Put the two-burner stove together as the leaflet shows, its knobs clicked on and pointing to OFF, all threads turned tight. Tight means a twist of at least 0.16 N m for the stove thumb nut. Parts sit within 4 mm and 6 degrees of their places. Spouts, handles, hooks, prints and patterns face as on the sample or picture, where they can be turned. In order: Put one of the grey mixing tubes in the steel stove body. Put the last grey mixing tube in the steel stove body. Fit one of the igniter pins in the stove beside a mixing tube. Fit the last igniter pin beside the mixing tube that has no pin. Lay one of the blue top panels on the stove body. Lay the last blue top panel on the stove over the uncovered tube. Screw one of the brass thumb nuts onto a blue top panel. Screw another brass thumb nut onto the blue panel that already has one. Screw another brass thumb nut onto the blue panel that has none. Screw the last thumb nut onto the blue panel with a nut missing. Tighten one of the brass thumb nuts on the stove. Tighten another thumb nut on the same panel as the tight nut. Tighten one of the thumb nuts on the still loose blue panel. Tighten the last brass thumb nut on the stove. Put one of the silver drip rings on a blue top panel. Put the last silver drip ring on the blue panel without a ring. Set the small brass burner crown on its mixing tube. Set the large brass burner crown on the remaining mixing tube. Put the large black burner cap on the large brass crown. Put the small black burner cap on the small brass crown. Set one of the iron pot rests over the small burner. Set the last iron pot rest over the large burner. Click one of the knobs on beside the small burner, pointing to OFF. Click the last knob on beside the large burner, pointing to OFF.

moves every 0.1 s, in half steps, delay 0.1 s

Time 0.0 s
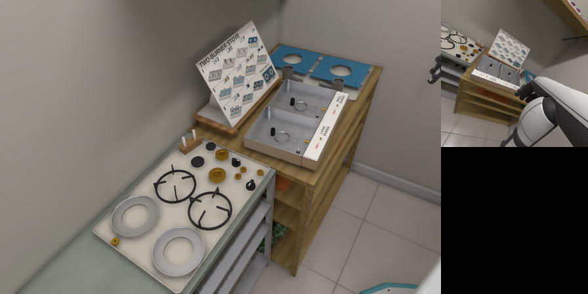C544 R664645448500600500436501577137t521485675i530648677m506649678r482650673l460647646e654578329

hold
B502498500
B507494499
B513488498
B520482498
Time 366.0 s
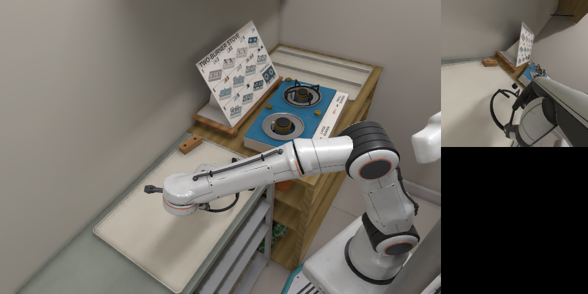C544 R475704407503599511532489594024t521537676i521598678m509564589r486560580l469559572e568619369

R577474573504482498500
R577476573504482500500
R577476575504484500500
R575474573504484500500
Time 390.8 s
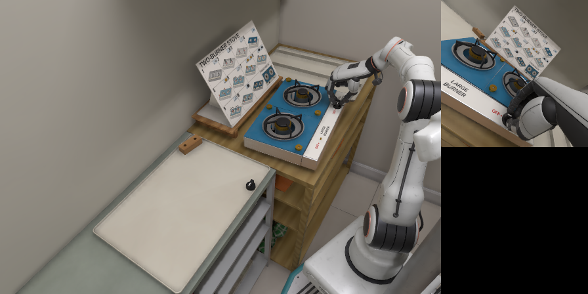C544 R605707522498600507416494554012t520549677i533581678m509583678r485561579l468559572e611621407

Rt500496500i500505500m500504500r500498505l501498503
Rt501497500i500505500l500498504
Rt501498500i500503500r500497510l501497508
Ri500502501r500499506l501499505
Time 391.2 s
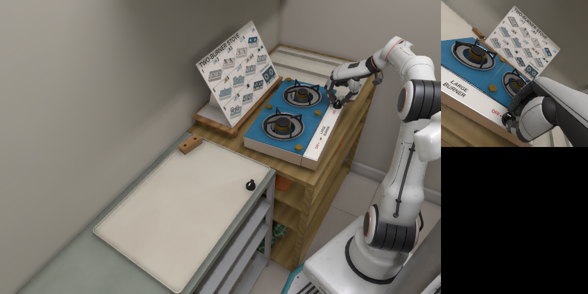C544 R605707522497600507416494554018t520546676i534585677m509586678r486560582l469558574e611621407

Rr500500505
Rr500500503l501500502
R500490498r500500503l501500502
R500474498r500500503l500500502
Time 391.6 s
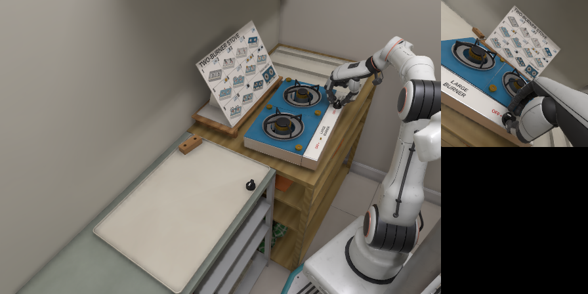C544 R605707522497600507416494554021t521545676i534588678m509588678r486558590l469556581e611621407

R493460484r500499502l500500502
R479454461
R462460434498500500500r500499501l501500502
R448476411l501499501
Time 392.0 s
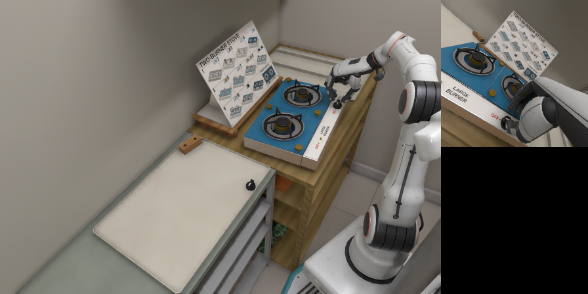C544 R604701520497600507416494554021t521545676i534588678m509588678r486558593l469556583e609619402

R439492396498498498500
R437500392
R435506396496498500500
R433508398494496500500
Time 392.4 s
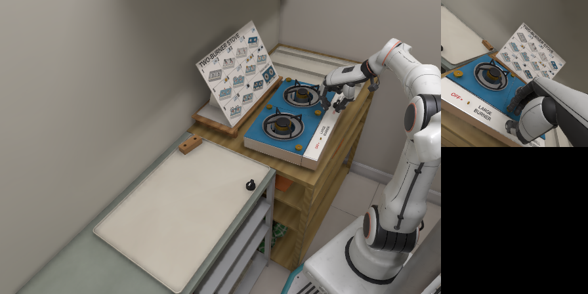C544 R591697498499600507416495554021t521545676i534588678m509588678r486557594l470555584e603614380

R427510401
R420510407496498500500
R414508412496498500500
R408508418496498500500
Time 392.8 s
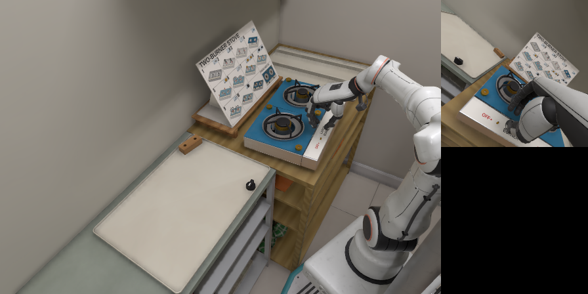C544 R577699479499600505415496553021t521545676i534588678m509588678r486557594l470555584e600614359

R407508424496498500500
R401508428
R397508433496498502500
R396508439
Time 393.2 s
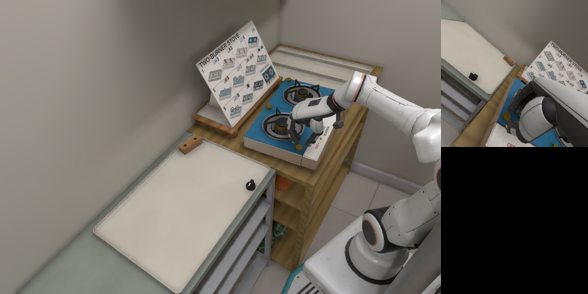C544 R554701459500600503415499552021t521545676i534588678m509588678r486557594l470555584e606617345

R390508441498498502500
R390508443498498502500
R392514445498498502500
R394524447498498502500
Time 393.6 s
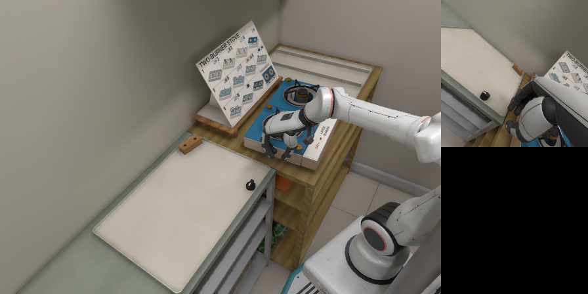C544 R531703446501600502414500551021t521545676i534588678m509588678r486557594l470555584e616617347

R407536452
R427548463498498504500
R452548477
R475542490
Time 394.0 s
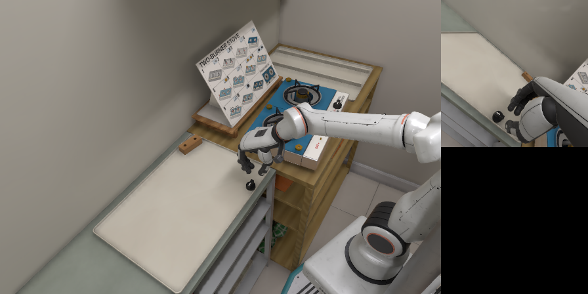C544 R511711436502600501413501550021t521545676i534588678m509588678r486557594l470555584e615615357

R492526497
R500512500
hold
hold
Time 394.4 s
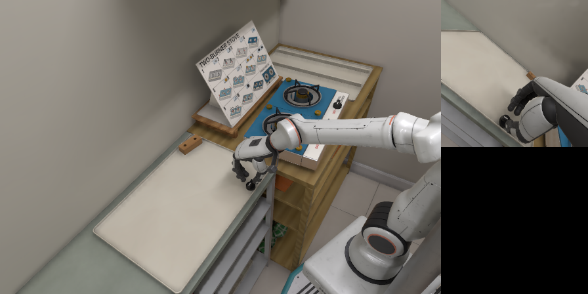C544 R508717434500600501413500550021t521545676i534588678m509588678r486557594l470555584e613614360

R500498500
hold
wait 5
R504500502
hold
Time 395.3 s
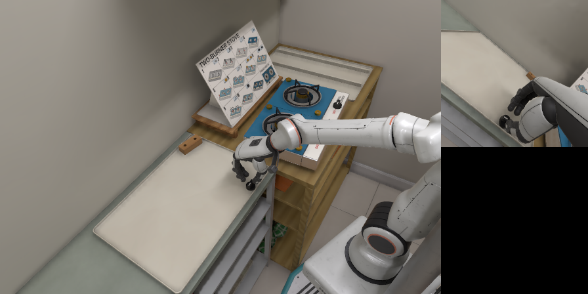C544 R507717434500600501413500550021t521545676i534588678m509588678r486557594l470555584e613614360

R502500502
hold
hold
R502510498500498500500
R502522498
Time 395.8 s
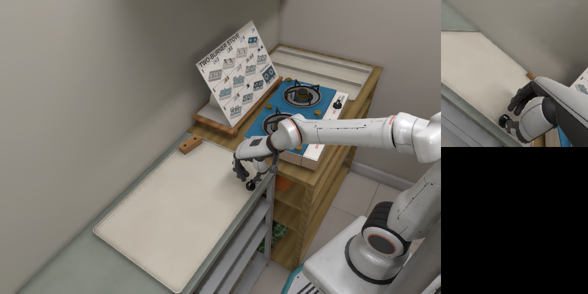C544 R508717434500600501413500550021t521545676i534588678m509588678r486557594l470555584e613614360

R502526500500498500500
R500522500
R502514500
hold
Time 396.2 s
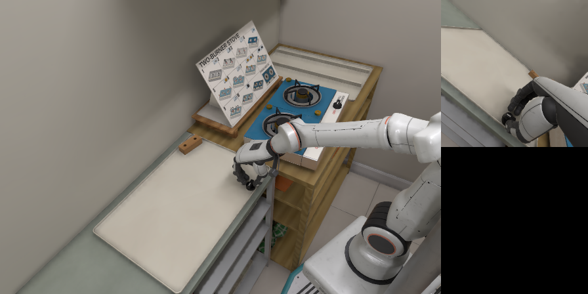C544 R508722434500600501413500549021t521545676i534588678m509588678r486557594l470555584e611614362

hold
hold
Rt500502500i500497500m500497500
R500500500t500504500i500494500m500495500
Ri500494500m500495500
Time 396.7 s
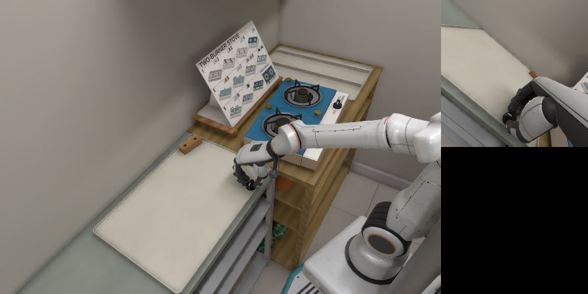C544 R508723434500600501413500549020t521546676i534587678m509587678r486557594l470555584e611614362

Rt500504500i500494500m500495500
Rt500505500m500496500
Rt501505500
Rt501502499i500498499
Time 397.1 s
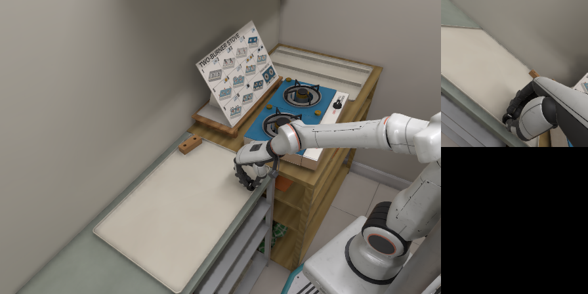C544 R508723434500600501413500549011t521548677i534580679m509581678r486557594l470555584e611614362

Rt502513496i499493497m499495497r500500498l500501498
Rt503523492i498488496m499490495r500500496l501501496
Rt503527491i497488496m499489495r500500496
Rt503527490i497487495m499488494r500500496l501501496
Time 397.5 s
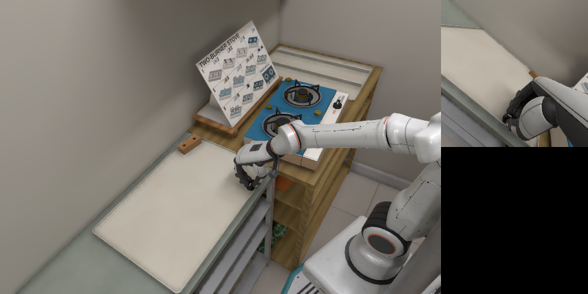C544 R508723434500600501413500549008t521550676i534578678m509579677r486557592l470556582e611614362

R502502500t503526491r500500496l501501497
Rt503524491i497488495m499489495r500501496l501501497
Rt503522492m500490495r500501496l500501497
hold
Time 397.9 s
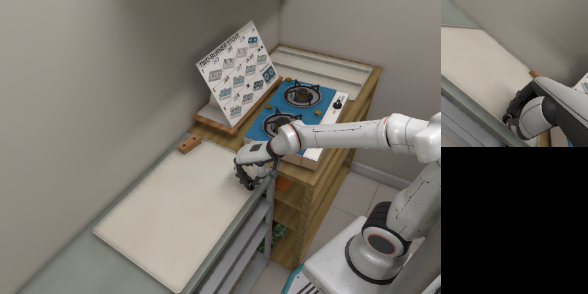C544 R508723434500600501413500549007t521551676i534578678m508579677r486557586l470557578e611614362

R500498500t503521493i498489496r500501496l500501497
R500484500r500501496l500501497
R502466502l500501497
R513442507t502521493r499502498
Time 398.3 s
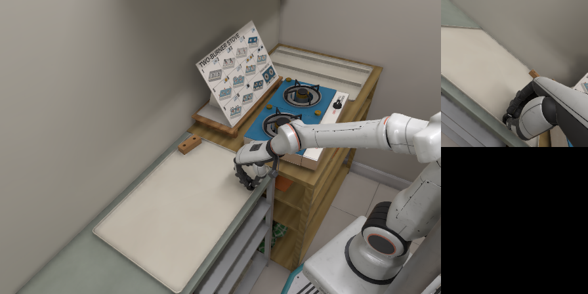C544 R508722434500600501413500549007t521551676i533578678m510579677r486558582l469559574e611614362

R527426514
R554426530
R581438547m499491496r500502499
R596456556
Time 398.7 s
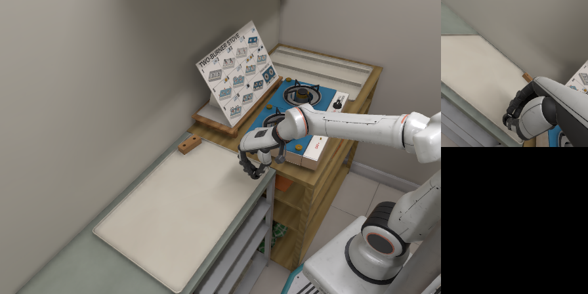C544 R514708437500600501413499549007t521551676i533578678m510579677r486560580l469559572e616616355

R604468561
R606478563
R608482563
R608486563t502520493
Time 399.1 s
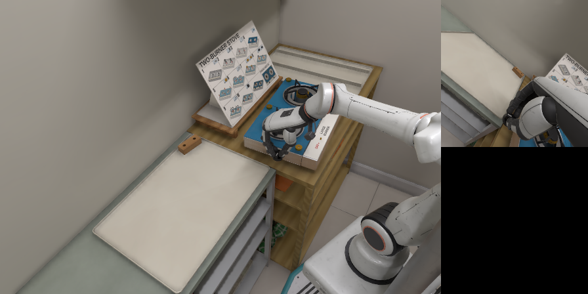C544 R536700450499600501413498549007t521551676i533578678m509579677r486561579l469559572e612617346

R608486563
R610486563
R604490559
R592494554
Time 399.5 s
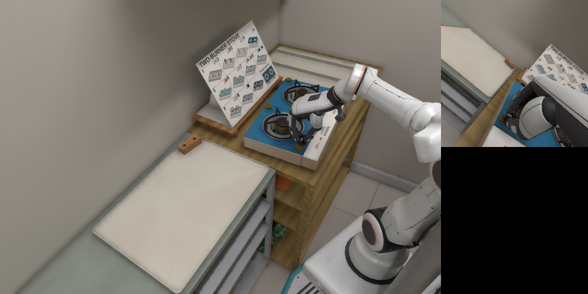C544 R556697462499600501413498549007t521551676i533578678m509579677r486561579l469559572e603615350

R579500547
R556508532
R535512520
R517508509
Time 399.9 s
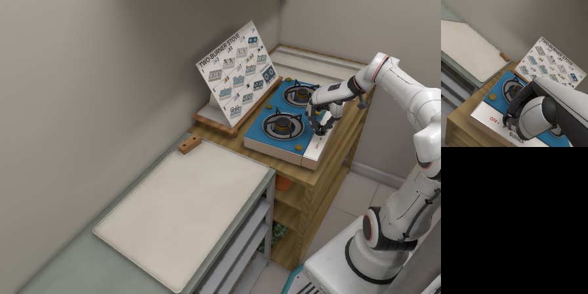C544 R575697472499600500413499549007t521551676i533578678m509579677r486561579l469559572e600614360

hold
hold
R500500500
hold
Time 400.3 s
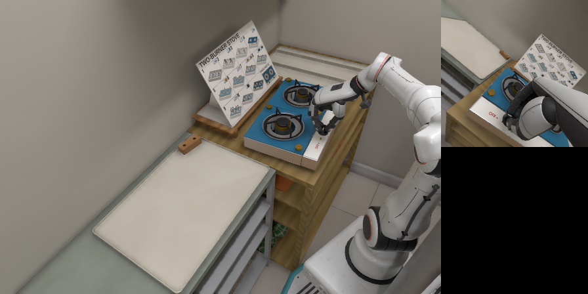C544 R578698474500600500413500549007t521551676i533578678m509579677r486561579l469559572e600613361

hold
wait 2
R500510498500502502500
R500520498500504504500
R500524500502504504500
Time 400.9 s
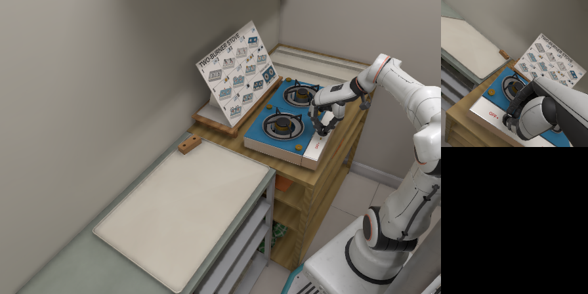C544 R578700474499600500413499550007t521551676i533578678m509579677r486561579l469559572e600613361

R498524500502504504500
R498522500500504502500
R500518500
R500514500
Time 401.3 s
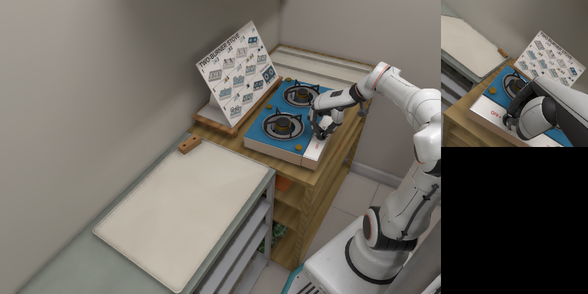C544 R577705474497600501415497552007t521551676i533578678m509579677r486561579l469559572e600613362

R500512498
hold
R500502500502500500500
hold
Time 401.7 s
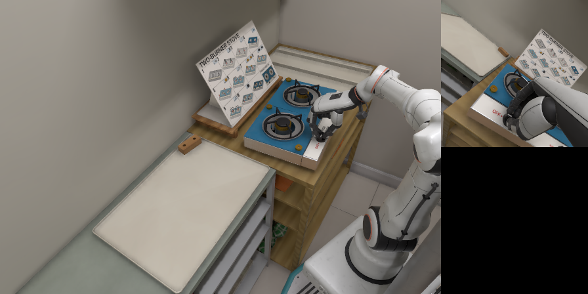C544 R577707474497600501415497552007t521551676i533578678m509579677r486561579l469559572e600613362

hold
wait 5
R502504500
R502508500
R500514498
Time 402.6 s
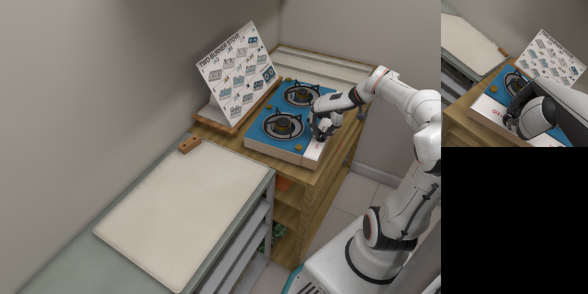C544 R577707474497600502415497552007t521551676i533578678m509579677r486561579l469559572e600613362

R500522498
R500526498
R502532498498500500500t503524492i498489496m499490496
R502536498t503526491i498488495m499489495
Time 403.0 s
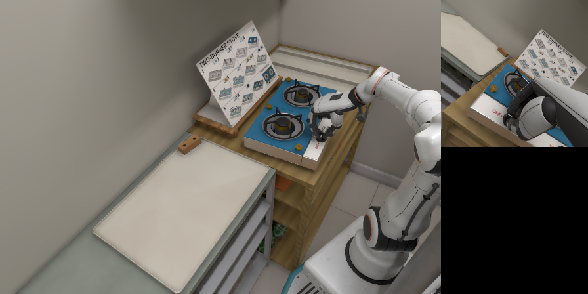C544 R577708474497600502415496552007t521550676i533578678m509579677r486561579l469559572e600613362

R502536498t504527490i497487495
hold
R502534498t504528490m498488495
R502526498t504529489i497486495
R502516498t504530488m499487494
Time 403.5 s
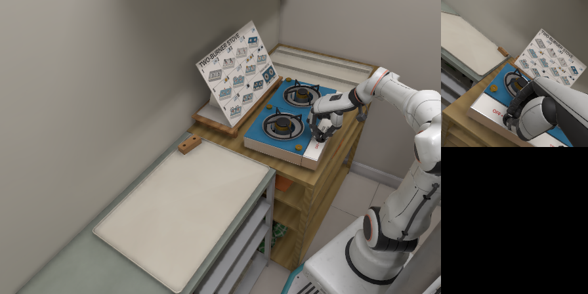C544 R577708474497600502415496552007t520551676i533578678m509579676r486561579l469559572e600613363

R502506500t504530489
R502500500t504529489i497485494
R500496500m499487494
R500494500t504526490i497486494m499488494
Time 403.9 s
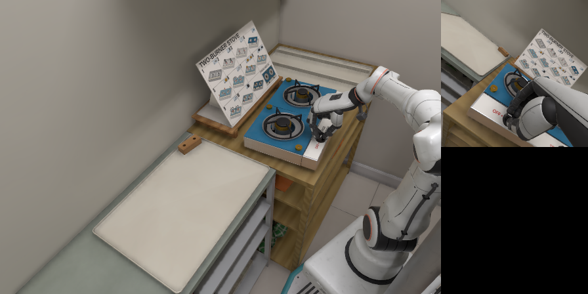C544 R577708474497600501415497552007t521551676i533578678m509579677r486561579l469559572e600614362

Rt503525491i498487495m499488495
R502494498t503524492m498489495
Ri498488495
R500494498t503522492
Rt502516495i498491497m500492496
Rt501506498i499497499m500497499
Rt500499500i500501500m500501500
Rt500499500i500501500m500501500
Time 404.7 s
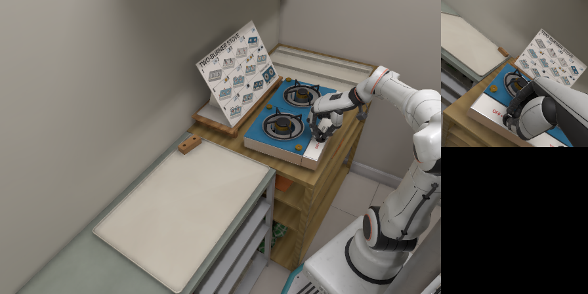C544 R577707474497600501415497552008t521551676i534579678m509580678r486561579l469559572e600613362

Rt500499500i500502500m500502500
Rt500499500i500502500m500502500
Rt500496500i500506500m500505500r500499502l500499502
Rt501496500i500506500
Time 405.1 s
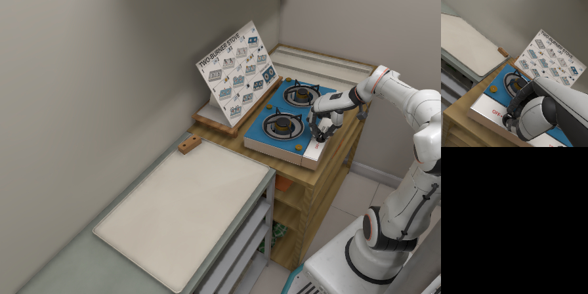C544 R577707474497600501415497552013t520548676i534581678m509583678r486561579l469559572e600613362

Rt501498500r500497508l501497507
Rr500498505l501498505
Rt500501500r500496506l501497505
Rr500497505l501498504
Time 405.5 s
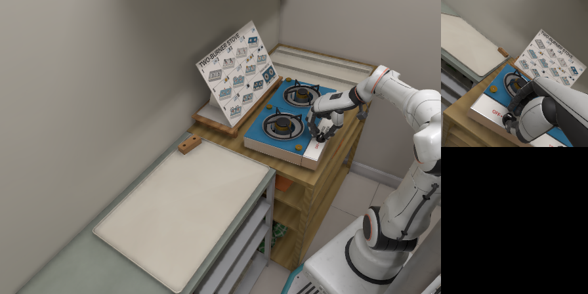C544 R577707474497600501415497552021t521545676i534587678m509587678r486558586l469556578e600613362

R500498500
R500486500r500500503l501500502
R500470500r500501502l500501502
R502450500
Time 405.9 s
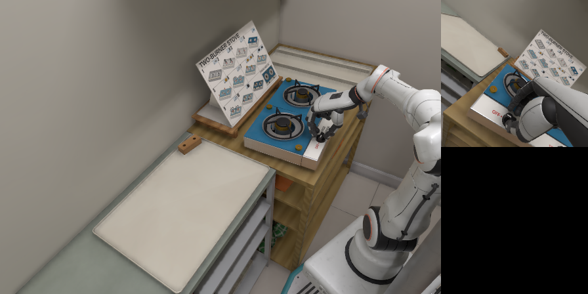C544 R577706474497600501415497552020t521546676i534587678m509587678r486555591l470554582e600613362

R500436500r500501502l500501502
R500428500
R500434498
R500450500
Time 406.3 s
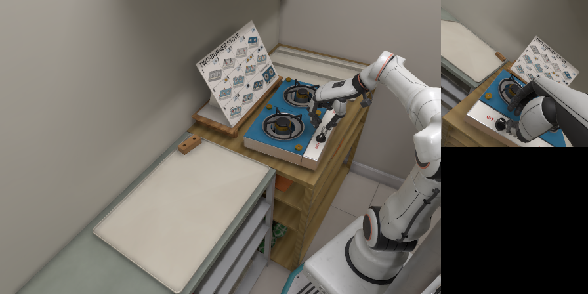C544 R577693474497600502415497552020t521546676i534587678m509587678r486557594l470555584e600614359

R500468500
R500484500
R500494500
hold
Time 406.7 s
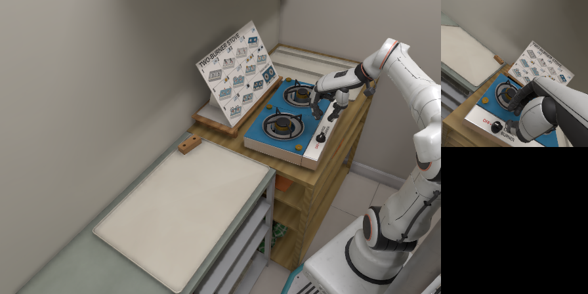C544 R577685474497600501415497552020t521546676i534587678m509587678r486557594l470555585e600614358

hold
hold
hold
hold
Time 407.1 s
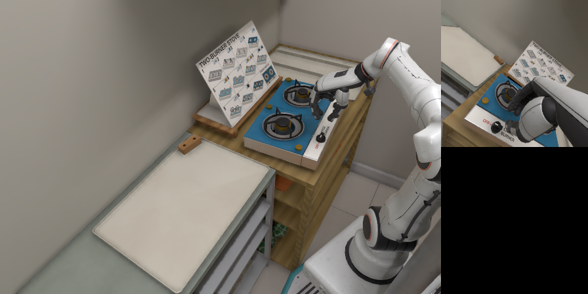C544 R577685474497600501415497552020t521546676i534587678m509587678r486557594l470555585e600614358

hold
hold
hold
hold
